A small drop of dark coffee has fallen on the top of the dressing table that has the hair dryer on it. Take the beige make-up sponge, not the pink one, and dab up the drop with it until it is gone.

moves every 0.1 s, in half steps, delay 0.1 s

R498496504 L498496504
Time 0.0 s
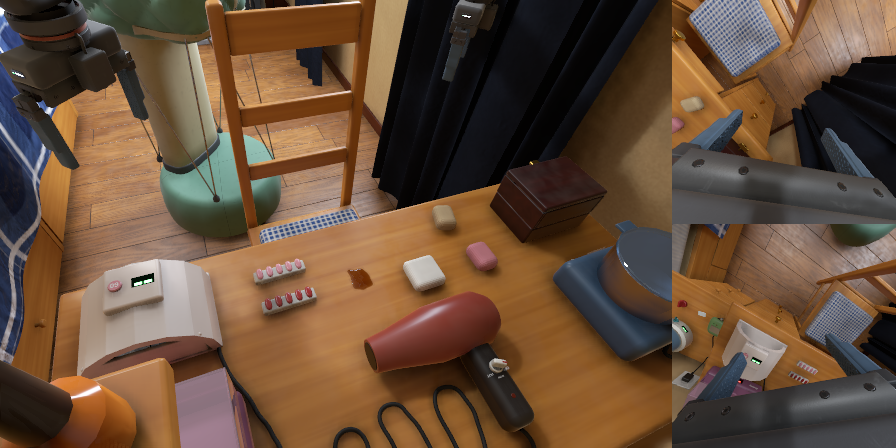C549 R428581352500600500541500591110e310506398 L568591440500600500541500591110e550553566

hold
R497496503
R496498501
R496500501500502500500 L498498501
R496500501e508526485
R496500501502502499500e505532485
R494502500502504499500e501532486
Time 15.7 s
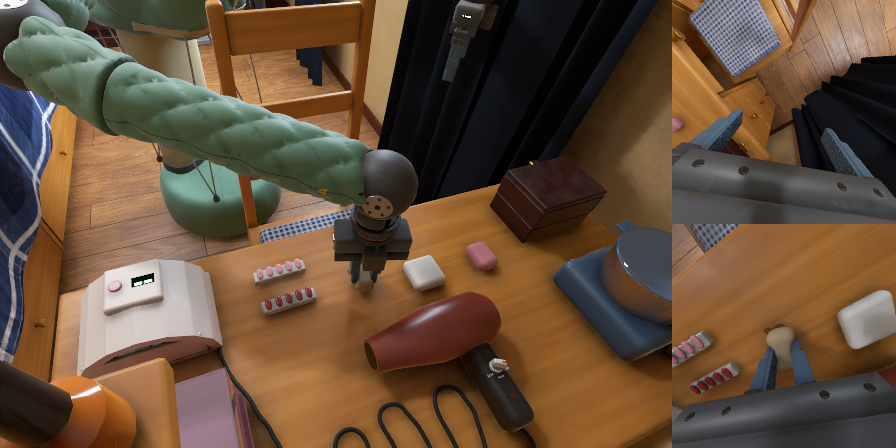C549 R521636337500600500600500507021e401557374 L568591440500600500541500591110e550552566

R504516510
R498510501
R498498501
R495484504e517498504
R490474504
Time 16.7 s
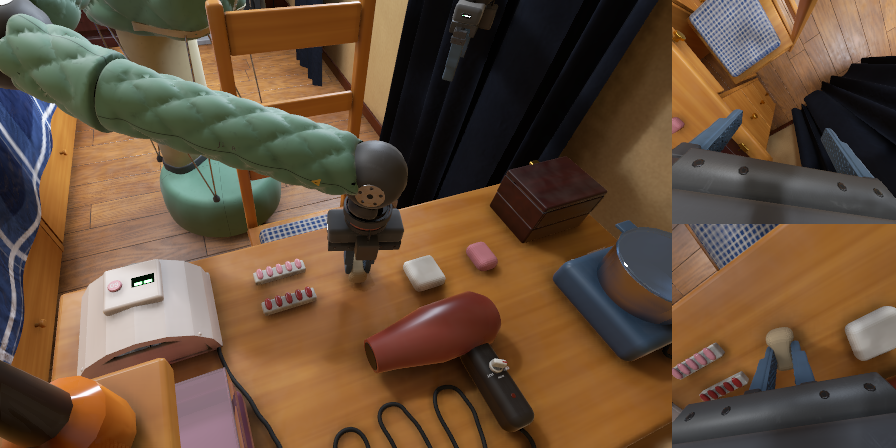C549 R516637340500600500600500507021e396557374 L568591440500600500541500591110e550552566

R501500502
R500484503 L500498503
R500468503
R501446504 L498496504
R508432509e524482503
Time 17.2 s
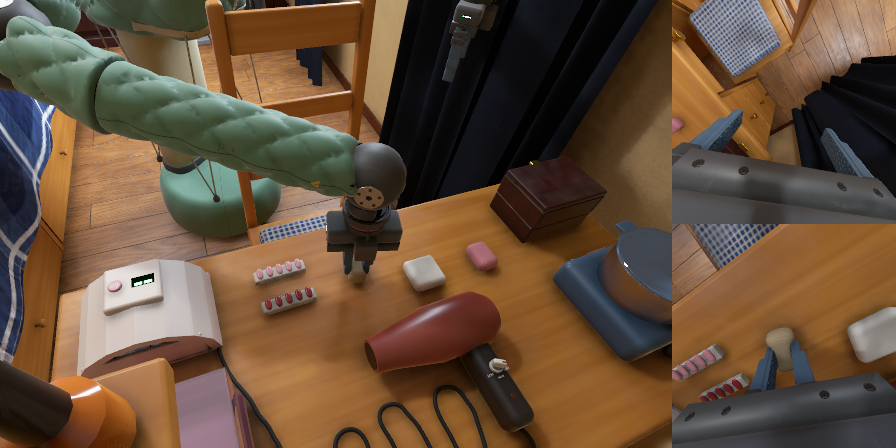C549 R517635340500600500600500507021e395556373 L568592440500600500541500591110e550552566

R523434517
R541442525
R554462532
R560474533
R552482529
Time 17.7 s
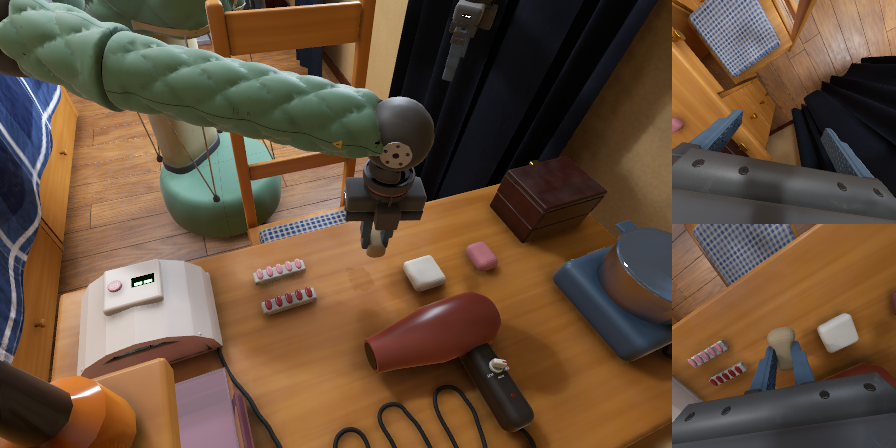C549 R526621345500600500600500507021e404552375 L568591440500600500541500591110e550552566

R535486522
R516490512
hold
hold
hold
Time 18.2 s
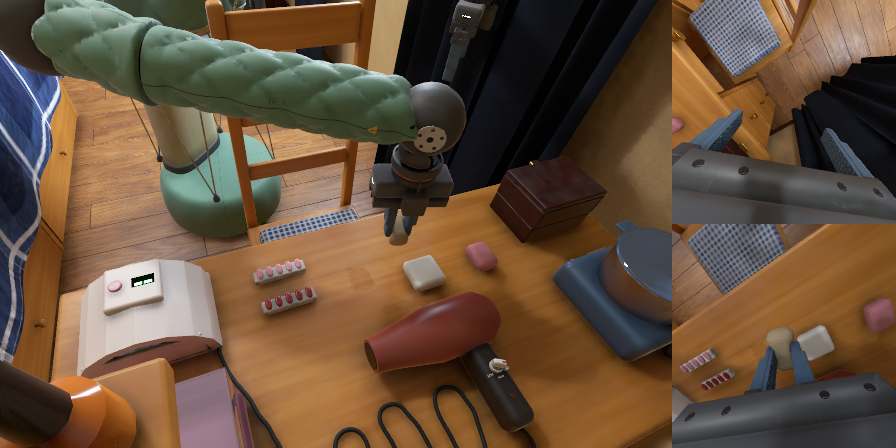C549 R532620349500600500600500507021e408551376 L568591440500600500541500591110e550552566

hold
hold
R511496512
R524498524e547504512
R543500540
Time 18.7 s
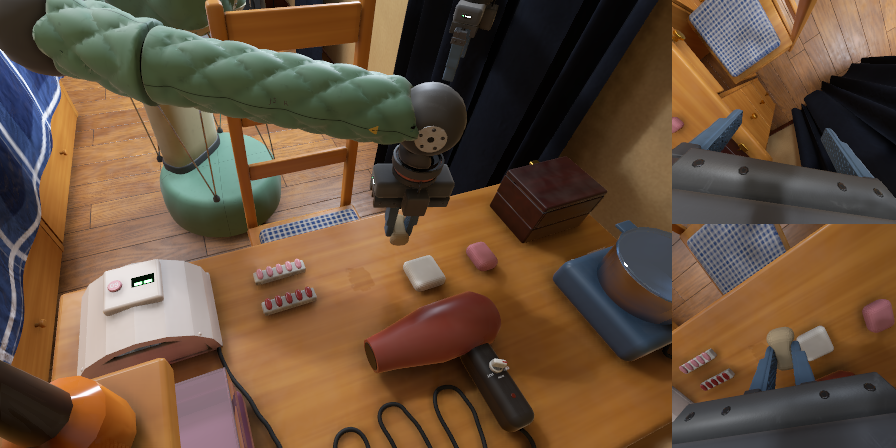C549 R533620349500600500600500507021e409552376 L568591440500600500541500591110e550552566

R556500549
R570498559 L500494503
R574502563
R575506565e591512537
R566512557e585514537
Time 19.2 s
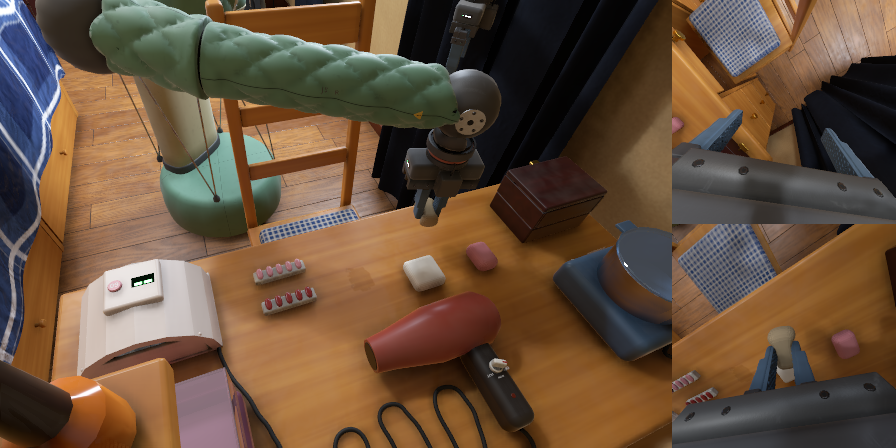C549 R549621362500600500600500507021e423552381 L568591440500600500541500591110e550553566

R554524546e576524535
R537542537e562534531 L497500503
R523550520e549534526
R511550512
R502544506
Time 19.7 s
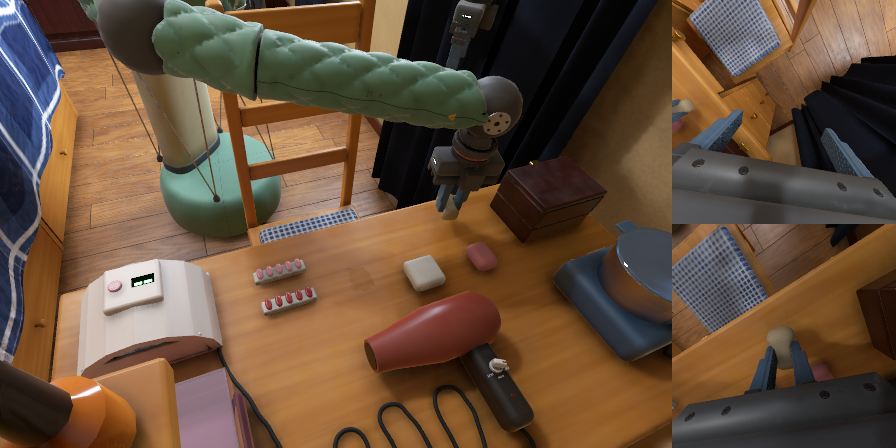C549 R562632372500600500600500507021e437557387 L568591440500600500541500591110e550552565

R500526503
R498510501
hold
R498496504
hold
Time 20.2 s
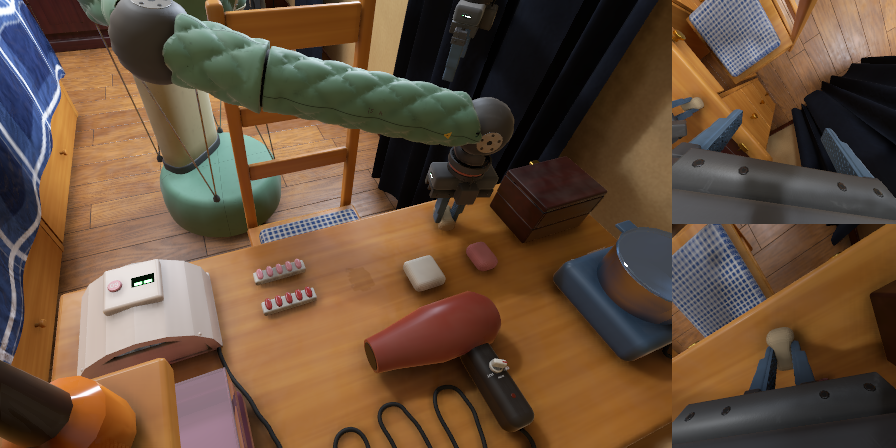C549 R562637373500600500600500507021e437559387 L568591440500600500541500591110e550552566

hold
hold
R498496501500500500535 L498496504
R497494500
R497482500
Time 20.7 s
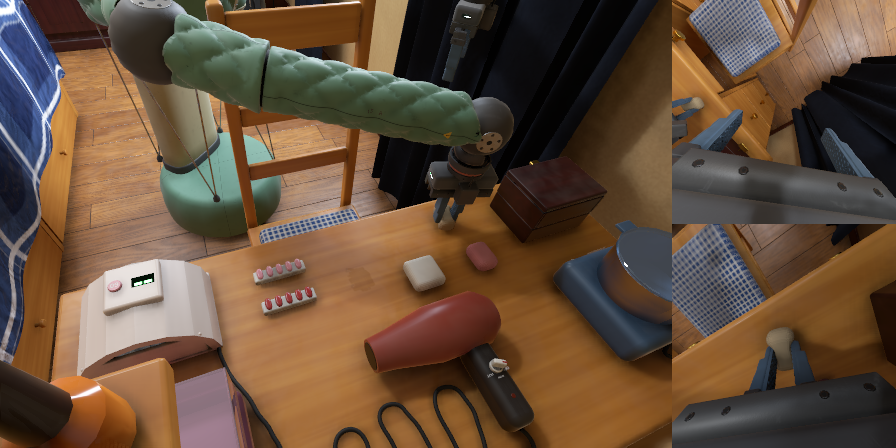C549 R562637373500600500600500507037e437559387 L568591440500600500541500591110e550552566

R498466501
R498446504
R498428504500500500510e515478508
R494412505e510468505
R488402511500500500524e504466502
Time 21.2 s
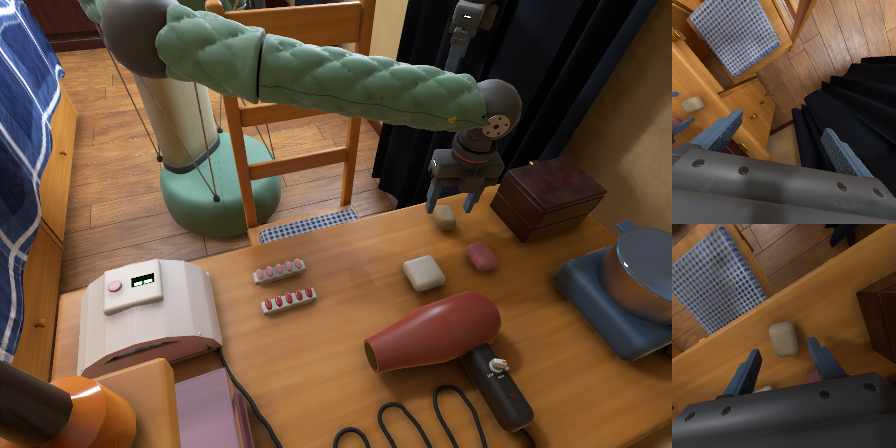C549 R562626372500600500600500507066e435552386 L568591440500600500541500591110e550551566

R478404517e495472497
R473406521500500500519
R467420526
R464430526500500500504
R470450523
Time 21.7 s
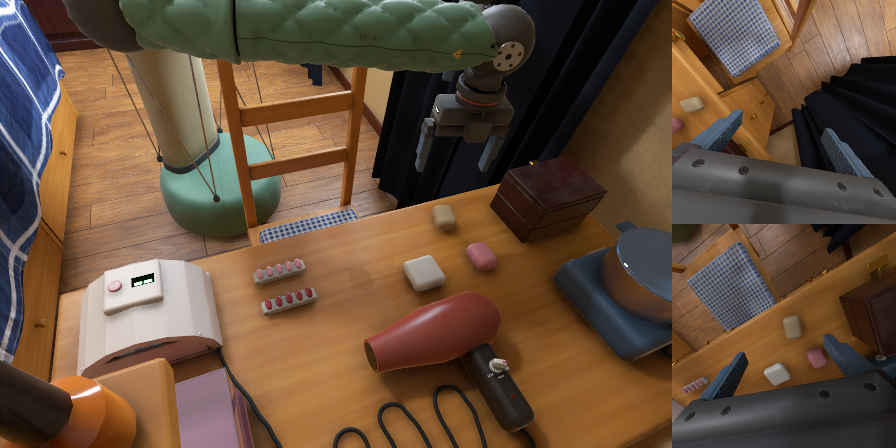C549 R556603377500600500600500507110e427544382 L568591440500600500541500591110e550552566

R478464517
R489480512
hold
R500498503
hold
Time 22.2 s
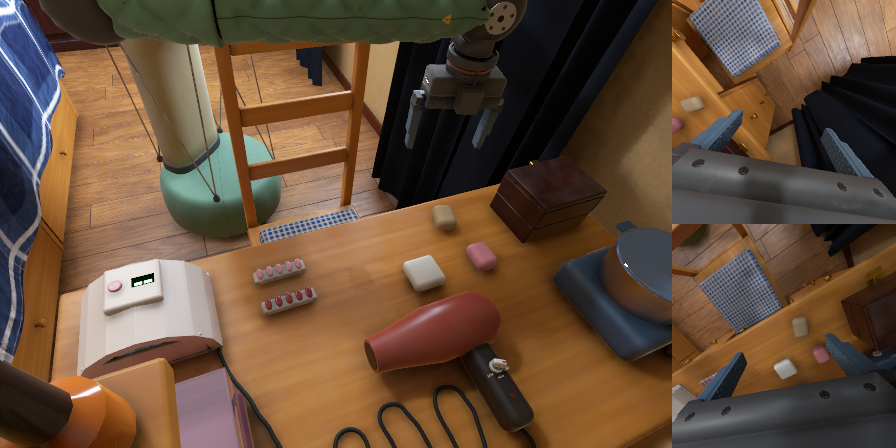C549 R552597380500600500600500507110e424543381 L568591440500600500541500591110e550552566

hold
hold
hold
hold
hold
